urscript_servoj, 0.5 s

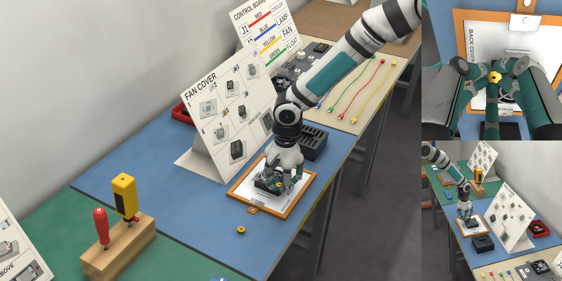R joints -40 43 101 -1 36 70, 472 346 52, 0 -1 -100, 87 -48 0, 13, tips 0 -15 145, 17 -6 147, 8 14 146, -7 10 144, -11 -3 144. Torso joints 707. Base. Camera -206 1064 922, 66 -46 -59, -58 -81 -1
servoj([-0.7010, 0.7418, 1.7687, -0.0100, 0.6327, 1.2151])
rq_move(234)
set_thumb([0.000, -0.015, 0.145])
set_index([0.017, -0.006, 0.147])
set_middle([0.008, 0.014, 0.146])
set_ring([-0.007, 0.010, 0.144])
set_little([-0.011, -0.003, 0.144])
set_torso([0.707])
set_base([0.000, 0.000, 0.0000])

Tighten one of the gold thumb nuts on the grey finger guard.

servoj([-0.7018, 0.7427, 1.7632, 0.0008, 0.6319, 2.2449])
rq_move(255)
set_thumb([-0.001, -0.003, 0.138])
set_index([-0.002, 0.003, 0.134])
set_middle([-0.002, -0.004, 0.133])
set_ring([0.004, -0.004, 0.132])
set_little([0.007, 0.002, 0.131])
set_base([0.000, 0.000, 0.0003])
